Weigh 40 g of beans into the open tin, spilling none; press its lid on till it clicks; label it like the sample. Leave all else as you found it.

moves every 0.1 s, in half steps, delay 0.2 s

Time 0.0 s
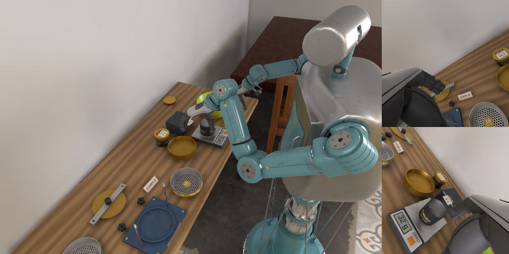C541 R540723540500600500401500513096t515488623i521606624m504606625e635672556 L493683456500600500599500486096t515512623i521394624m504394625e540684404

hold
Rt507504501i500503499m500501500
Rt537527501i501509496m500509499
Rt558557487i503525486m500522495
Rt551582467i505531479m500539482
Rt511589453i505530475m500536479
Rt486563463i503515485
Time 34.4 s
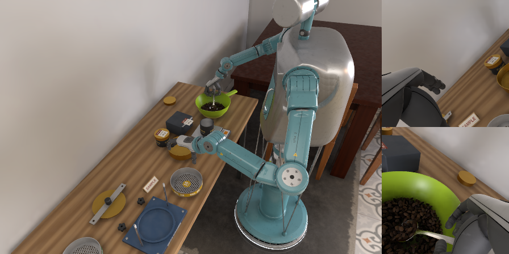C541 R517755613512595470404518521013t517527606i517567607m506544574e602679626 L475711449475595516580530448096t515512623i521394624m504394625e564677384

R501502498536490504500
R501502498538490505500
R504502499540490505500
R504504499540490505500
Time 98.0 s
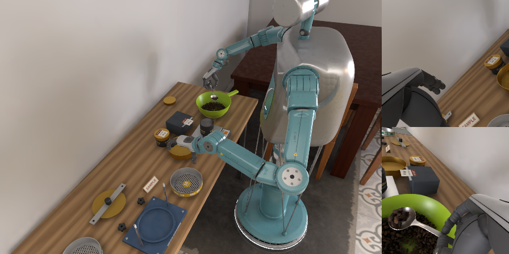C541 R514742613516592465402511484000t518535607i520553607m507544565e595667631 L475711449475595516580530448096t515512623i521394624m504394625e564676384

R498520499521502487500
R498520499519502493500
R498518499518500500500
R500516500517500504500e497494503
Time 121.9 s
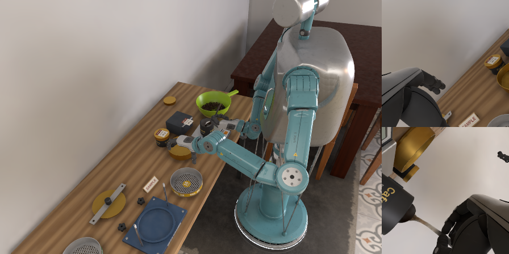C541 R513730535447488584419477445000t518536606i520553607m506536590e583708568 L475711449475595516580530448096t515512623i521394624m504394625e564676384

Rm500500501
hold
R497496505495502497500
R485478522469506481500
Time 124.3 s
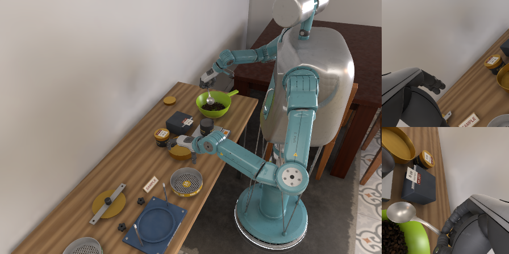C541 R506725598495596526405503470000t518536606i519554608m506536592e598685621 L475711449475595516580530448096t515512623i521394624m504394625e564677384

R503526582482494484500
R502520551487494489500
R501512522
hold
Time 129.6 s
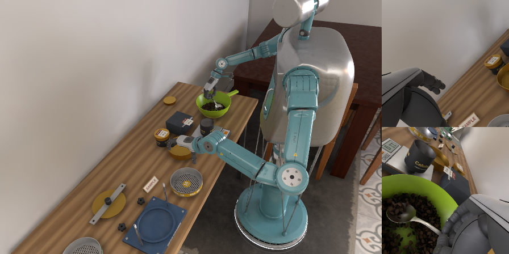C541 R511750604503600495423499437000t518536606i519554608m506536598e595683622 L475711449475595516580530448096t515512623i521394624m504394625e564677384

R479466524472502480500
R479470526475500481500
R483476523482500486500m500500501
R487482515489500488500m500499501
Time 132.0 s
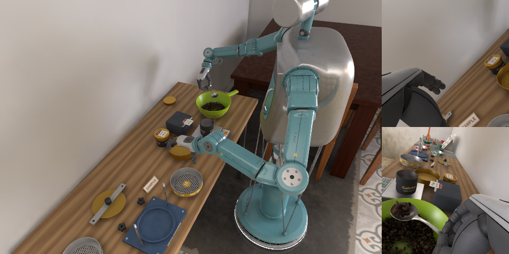C541 R506740610522593470422498437000t519536606i519554608m506536600e576678617 L475711449475595516580530448096t515512623i521394624m504394625e564677384

hold
hold
Rm500498497
hold
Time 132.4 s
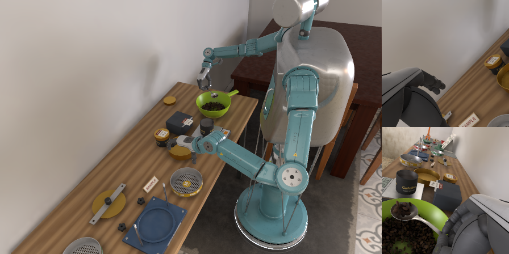C541 R506740610522593470422498437000t519536606i519554608m506535598e575678617 L475711449475595516580530448096t515512623i521394624m504394625e564677384

Rm500498497
hold
hold
Rm500501501
Rm499502501
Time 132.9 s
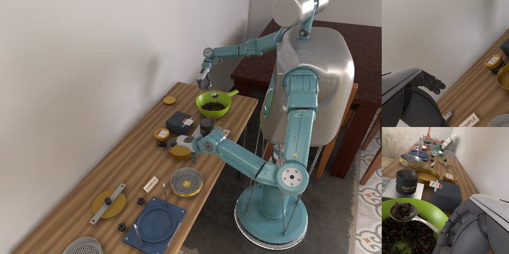C541 R506740610522593470422498437000t519536606i519554608m506533595e575678617 L475711449475595516580530448096t515512623i521394624m504394625e564677384

hold
Rm499502501
R500500500500500502500
R502504501504502507500m500500501
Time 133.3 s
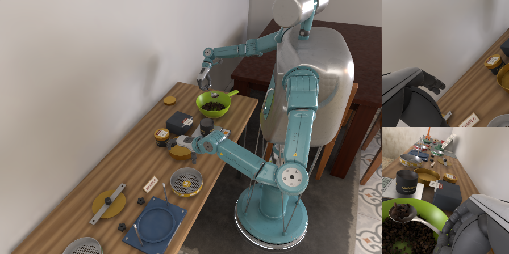C541 R506740610522593470422498437000t518536606i519554608m505534595e575678617 L475711449475595516580530448096t515512623i521394624m504394625e564677384

R505510505507506513500
R508514508513510521500
R511518510521514526500
R511518510525514525500
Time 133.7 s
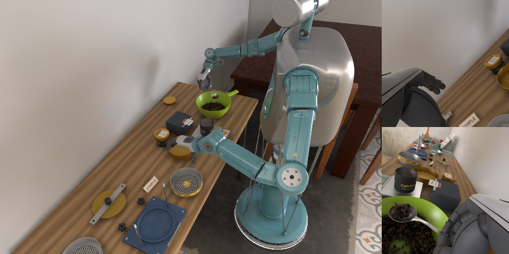C541 R506741611515595473421496439000t518536606i519554608m505534596e583681620 L475711449475595516580530448096t515512623i521394624m504394625e564677384

R510518508524514521500
R510516508525516517500
R510516508528518514500
R510514506528518514500m501501500
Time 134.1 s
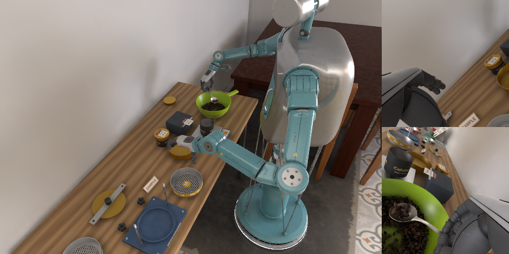C541 R508746613497599490416492447000t518536606i519554608m505534596e598681624 L475711448475595516580530448096t515512623i521394624m504394625e564677384

R509512504526516512500
R507510504518512508500
R505508503514508505500m499500500
Rm499499501
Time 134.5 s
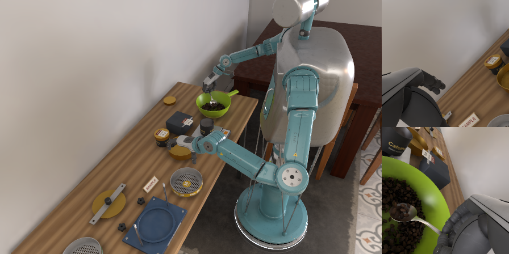C541 R510748615488599511410494457000t518536606i519554608m506535596e605681625 L475711448475595516580530448096t515512623i521394624m504394625e564677384

R500500500502502501500
hold
R500500500
Rm500500499
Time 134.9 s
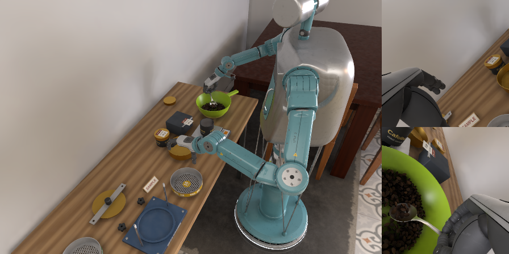C541 R510749616487598516409494459000t518536606i519554608m505534596e606681625 L475711449475595516580530448096t515512623i521394624m504394625e564677384

hold
Rt499501500m501505486
Rt500503499i501497498m501509478
Ri501496498m501507480
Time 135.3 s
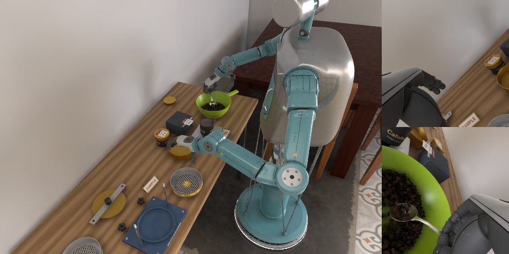C541 R510749616487598516409494459000t518536606i519554608m506534595e606681625 L475711449475595516580530448096t515512623i521394624m504394625e564677384

Rt500504498m500503489
hold
Rm500500497
Rm500500497
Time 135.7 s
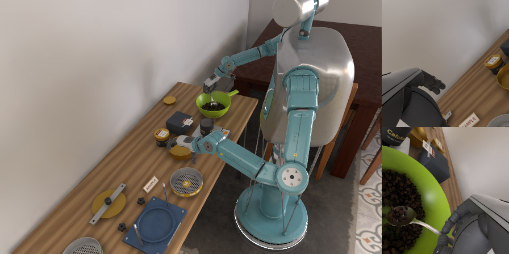C541 R510749616487598516409494459000t518536606i519554608m507541572e606681625 L475711449475595516580530448096t515512623i521394624m504394625e564677384

hold
Rm500500497
hold
hold
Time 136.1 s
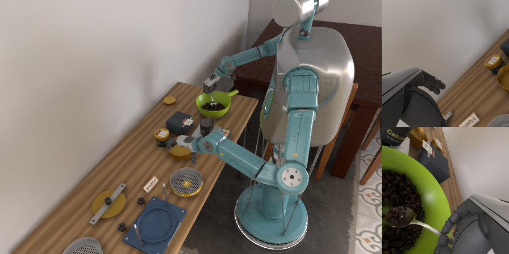C541 R510749616487598516409494459000t518536606i519554608m507541569e606681625 L475711449475595516580530448096t515512623i521394624m504394625e564677384

Rt501504498m500501499
hold
hold
Rm500501499
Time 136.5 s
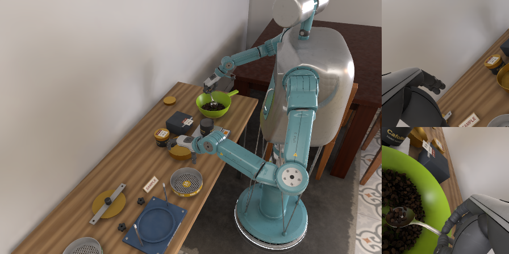C541 R510749616487598516409494459000t518536606i519554608m507542567e606681625 L475711449475595516580530448096t515512623i521394624m504394625e564677384

hold
hold
Rm500501499
hold
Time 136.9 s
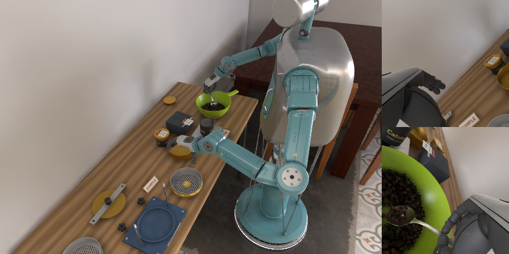C541 R510749616487598516409494459000t518536606i519554608m507543566e606681625 L475711449475595516580530448096t515512623i521394624m504394625e564677384

hold
hold
hold
Rm499500502
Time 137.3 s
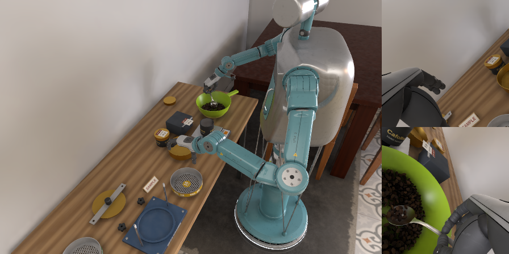C541 R510749616487598516409494459000t518536606i519554608m507544565e606681625 L475711449475595516580530448096t515512623i521394624m504394625e564677384

hold
hold
Rm500500502
Rm500500502
Rm500500502
Rm500500502
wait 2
R498498499490500494500
R495498497481500488500
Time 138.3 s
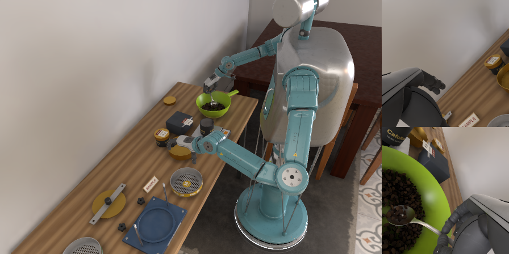C541 R510749616487598516409494459000t518536606i519554608m506543569e606681625 L475711449475595516580530448096t515512623i521394624m504394625e564677384

R495496497469500483500
R495494495462502480500
R494490493460502481500
R497486495463504484500
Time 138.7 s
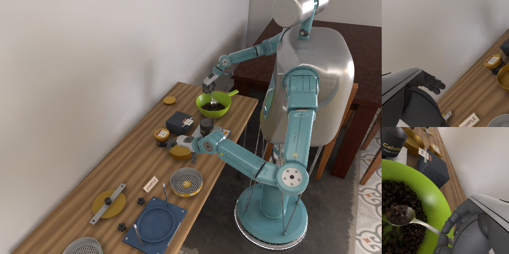C541 R510748615498600495408496461000t518536606i519554608m506543569e600681625 L475711449475595516580530448096t515512623i521394624m504394625e564677384

R502480500466510488500
R509478504468518487500
R515478503470522489500
R515478504475522492500
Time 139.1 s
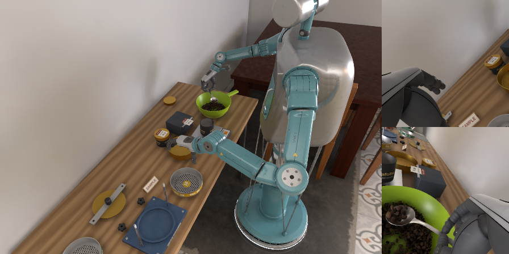C541 R510744613506595469405496468000t518536606i519554608m506543569e596681624 L475711449475595516580530448096t515512623i521394624m504394625e564677384

R513480503480520495500
R511486502487514497500
R506494499493508498500
R502498500498502499500
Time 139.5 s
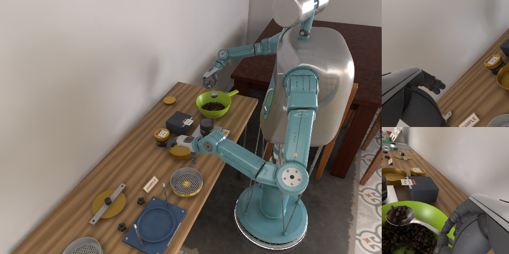C541 R513740613505589454402496483000t518536606i519554608m506543569e601680625 L475711449475595516580530448096t515512623i521394624m504394625e564677384

hold
hold
hold
hold
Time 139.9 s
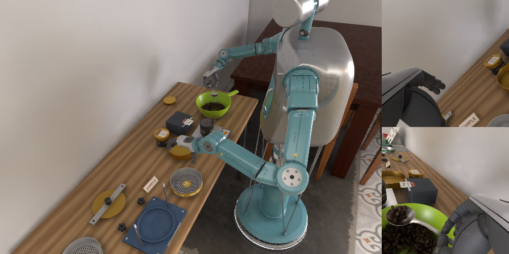C541 R513740613505588453401497484000t518536606i519554608m506543569e601680625 L475711449475595516580530448096t515512623i521394624m504394625e564677384

R499496488500504502500
R495492472500506502500e512490507
R494490450500510500500
R491488430500514502500
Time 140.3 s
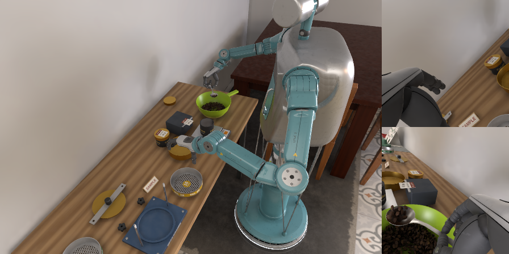C541 R513739610503588454401496486000t518536606i519554608m506543569e602679626 L475711449475595516580530448096t515512623i521394624m504394625e564676384

R490492406500516502500
R489496387500518502500
R487504378501520504500
R487512380499522504500e498564451
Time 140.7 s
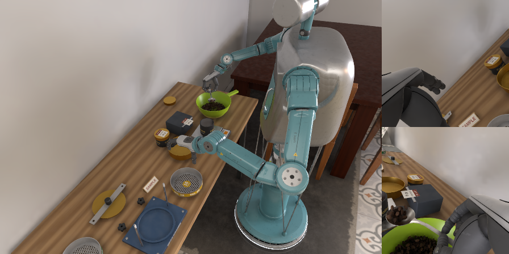C541 R510738591497589455400495497000t518536606i519554608m506543569e604679626 L475711449475595516580530448096t515512623i521394624m504394625e564676384

R487516396499520504500
R489518420501516504500
R491516447502512501500
R496514466500508500500
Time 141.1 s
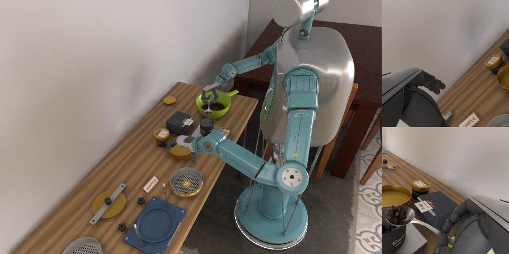C541 R507740569488589455401492511000t518536606i519554608m506543570e604693614 L475711448475595516580530448096t515512623i521394624m504394625e564677384

R498508484500504500500
R499504496
hold
hold
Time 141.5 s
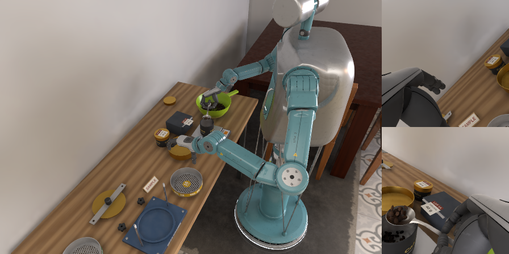C541 R506743564487589456401492514000t518536606i519554608m506543570e604697610 L475711449475595516580530448096t515512623i521394624m504394625e564676384

hold
hold
hold
hold
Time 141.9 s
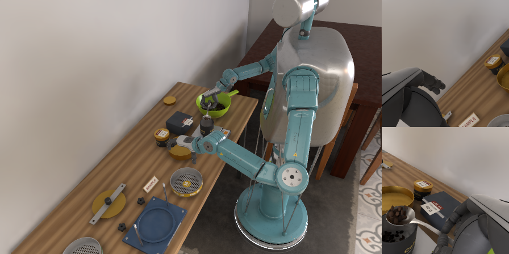C541 R506743564487589456401492514000t518536606i519554608m506543570e604697610 L475711448475595516580530448096t515512623i521394624m504394625e564676384

R498492500519498504500
R496482499541494507500
R494470491562490510500
R494464485578488514500
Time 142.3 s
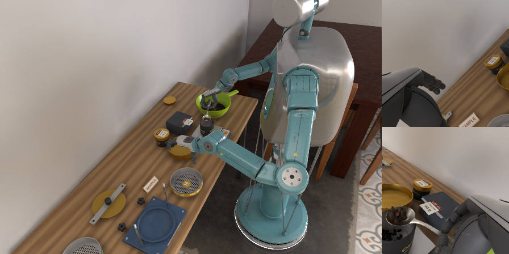C541 R506741565485594469401488511000t518536606i519554608m506543570e603698608 L475711449475595516580530448096t515512623i521394624m504394625e564676384

R496464476582490517500
R498466467580490518500
R502470458577490518500e463520447
R505474453575490519500e466518446
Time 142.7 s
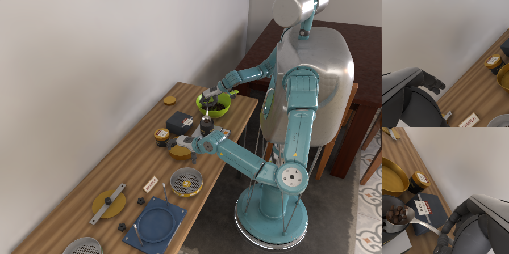C541 R505734562476594524403477492000t518536606i519554608m506543570e596703599 L475711448475595516580530448096t515512623i521394624m504394625e564677384

R509482451573490519500e472518445
R513488445571490522500e478516444
R516492440574490525500e482512443
R520498438578488526500e484510442
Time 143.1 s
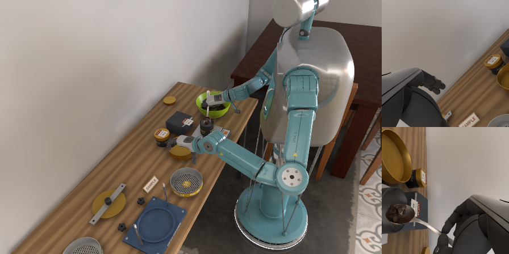C541 R506729553461564566408473472000t518537606i519554608m506543570e590707587 L475711449475595516580530448096t515512623i521394624m504394625e564677384

R524508437579488528500e486510444
R525516442575488531500e489508445
R523520451567490529500e490504451
R518520463553492524500
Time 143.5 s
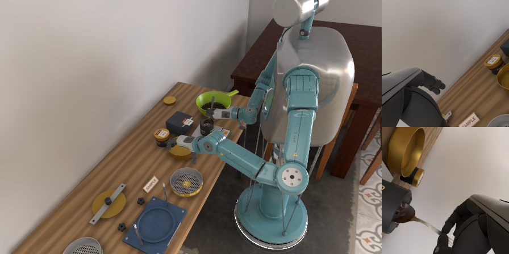C541 R509728542448517584415478452000t518537606i519554608m506543570e587708578 L475711448475595516580530448096t515512623i521394624m504394625e564676384

R511514477534494514500
R506508490516496506500m500499501
R501504498
R500502500
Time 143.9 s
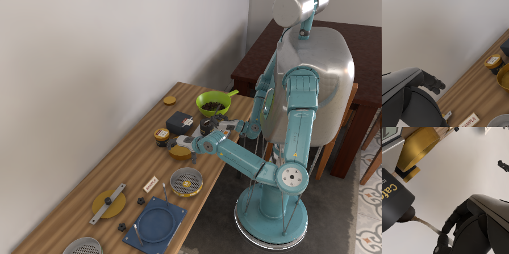C541 R512730534444479580421484440000t518537606i519554608m506543570e585709569 L475711448475595516580530448096t515512623i521394624m504394625e564676384

Rm500500501
Ri500498499
Rm500500501
R499496504495502497500
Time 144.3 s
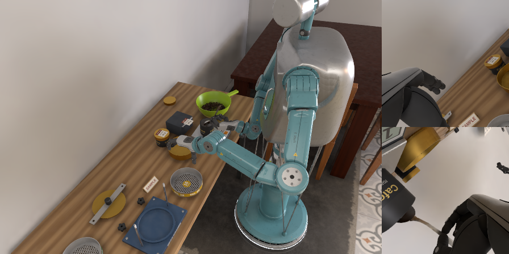C541 R512730534444479580421484440000t518537606i519554608m506543571e585709569 L475711448475595516580530448096t515512623i521394624m504394625e564676384

R487478524467506483500
R476460547433510471500
R470456565416514467500
R470464571411514466500e509490564
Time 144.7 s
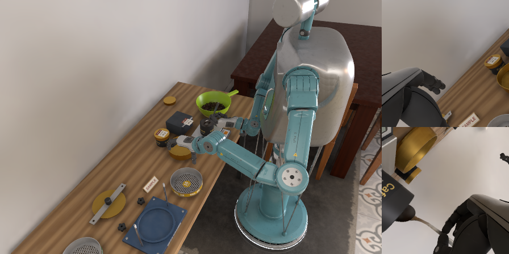C541 R510727540446506584417480449000t518537606i519555609m506542571e587709575 L475711448475595516580530448096t515512623i521394624m504394625e564676384

R474476572410512468500e510486566
R479486567413512472500e513484563
R488494544442508483500
hold
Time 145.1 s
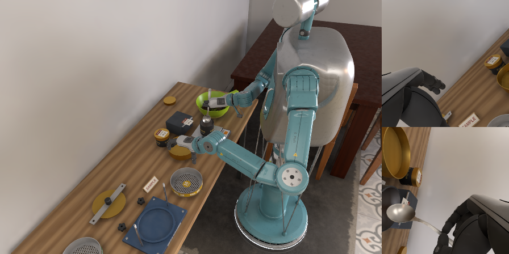C541 R505724554463568563407474474000t518537606i519555609m506542571e589706588 L475711449475595516580530448096t515512623i521394624m504394625e564676384

R500500500
R500500498500500500500
hold
hold
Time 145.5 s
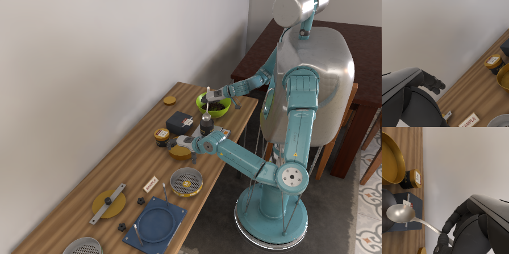C541 R505724556465575557406473477000t518537606i519555609m506542571e590705590 L475711448475595516580530448096t515512623i521394624m504394625e564676384

R507496513496510499500
R513490530489520498500
R527488559479534499500
R540490589473548498500
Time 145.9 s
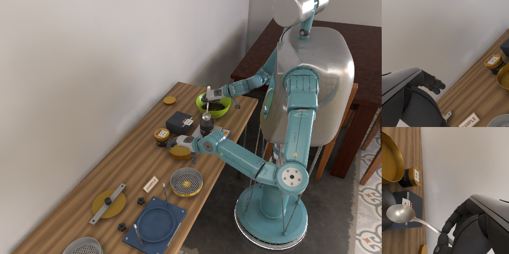C541 R506723559469577556405473485000t518537606i519555609m506542571e591706590 L475711448475595516580530448096t515512623i521394624m504394625e564676384

R552496611468554497500
R557502624467556498500e555492538
R558512628469558499500e557486542
R557520626468558497500
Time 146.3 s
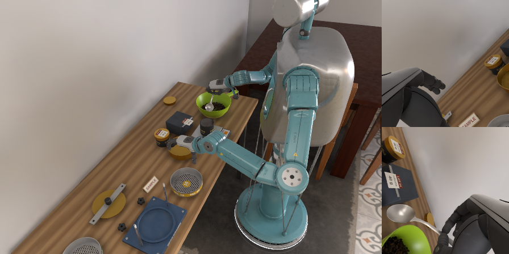C541 R516722577487588546406475521000t518537606i519555609m506542571e598706593 L475711448475595516580530448096t515512623i521394624m504394625e564676384

R553528619468556497500
R548532604471552499500
R534528574479540499500
R519518545485528499500
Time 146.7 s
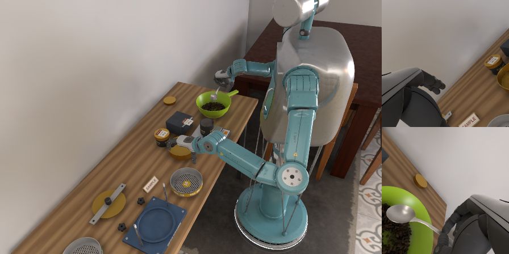C541 R529727602503597525423486563000t518537606i519555609m506542571e611703600 L475711449475595516580530448096t515512623i521394624m504394625e564676384

R509510520
R503504505500504498500
R500500500
hold
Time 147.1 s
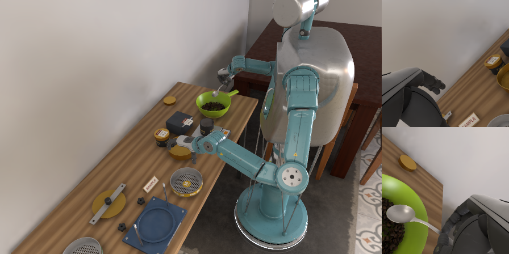C541 R533731610507599515435493576000t518537606i519555609m506542571e616703600 L475711448475595516580530448096t515512623i521394624m504394625e564676384

Rm500498500
Rm500500502
hold
Rm500500502
Rm500500502
Rm500500502
Rm500501502
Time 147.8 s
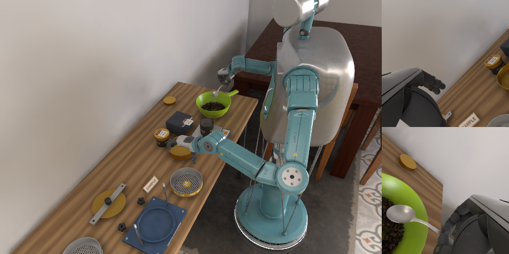C541 R533731610507599516435493576000t518537606i519555609m506542574e615703600 L475711449475595516580530448096t515512623i521394624m504394625e564676384

Rm500501502
hold
hold
Rm500500501
Rm500500502
hold
hold
Rm500500502
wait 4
Rm500499501
hold
hold
Rm499500501
hold
Rm500500502
hold
hold
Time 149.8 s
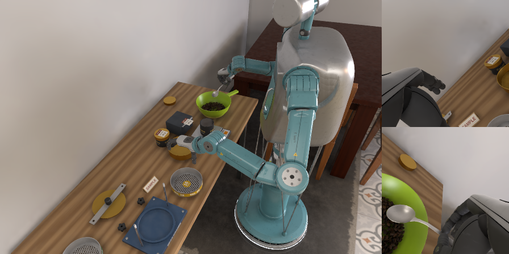C541 R533731610507599516435493576000t518537606i519555609m506540581e615703600 L475711449475595516580530448096t515512623i521394624m504394625e564676384

hold
Rm500498500
hold
hold
Rm499498500
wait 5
Rm500499501
hold
hold
Rm500500501
hold
Rm500500501
hold
hold
hold
Rm500500501
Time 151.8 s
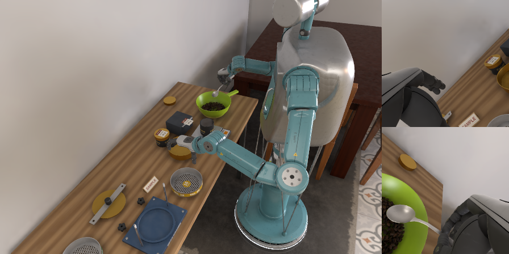C541 R533731610507599516435493576000t518537606i519555609m506536585e615703600 L475711449475595516580530448096t515512623i521394624m504394625e564676384

hold
hold
Rm500500501
hold
Rt500502499
hold
hold
hold
Rm500500501
hold
hold
hold
Rm500500501
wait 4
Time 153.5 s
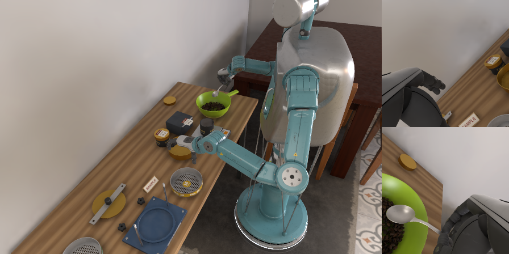C541 R533731610507599516435493576000t518537606i519555609m506535588e615703600 L475711449475595516580530448096t515512623i521394624m504394625e564676384

Rm500500501
hold
hold
Rm500500501
hold
hold
hold
hold
hold
Rm500500501
hold
hold
Rm500500501
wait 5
R500512500517496484500
R498526499537492466500
R495544495546490460500
R494556493544492461500
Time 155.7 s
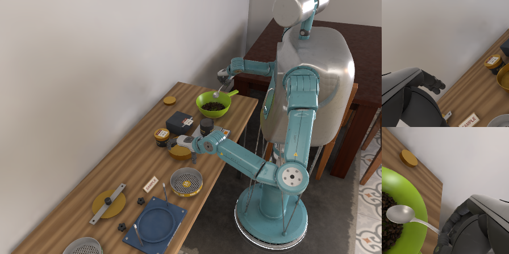C541 R534733611515596524433492574000t518537606i519555609m506535589e613703600 L476711449475595516580530448096t515512623i521394624m504394625e564676384

R494556493529494474500e463508484
R492548494512498489500
R493540496
R490532492
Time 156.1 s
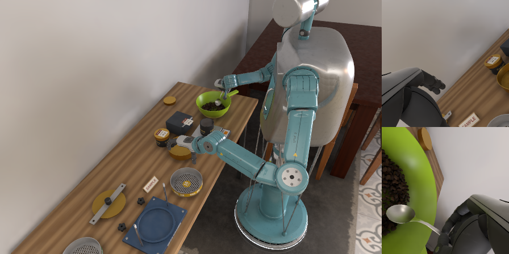C541 R533744610535580549427490568000t518537606i519555609m506535589e602705597 L475711448475595516580530448096t515512623i521394624m504394625e564677384

R482524484497500505500
R474516479494500508500
R472510478492498510500
R472506478492498510500
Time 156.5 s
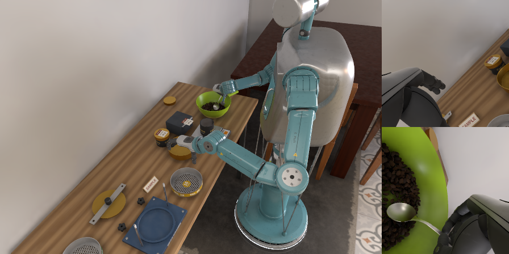C541 R529750607533582547428490568000t518537606i519555609m506535589e600707593 L475711448475595516580530448096t515512623i521394624m504394625e564677384

R472504478494500508500
R474504479492500510500
R480508484487500515500
R489514490483500523500
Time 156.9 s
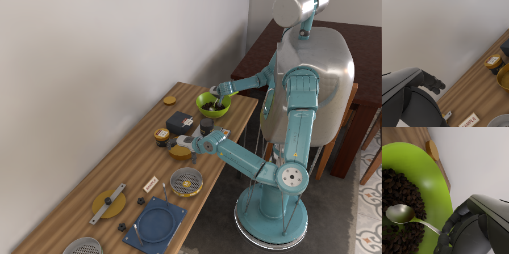C541 R523751603527586543428488569000t518537606i519555609m506535589e597707590 L475711448475595516580530448096t515512623i521394624m504394625e564677384

R500516498478500528500
R505514505475500531500m499500501
R508508506476500530500
R508498506480500528500e547490524
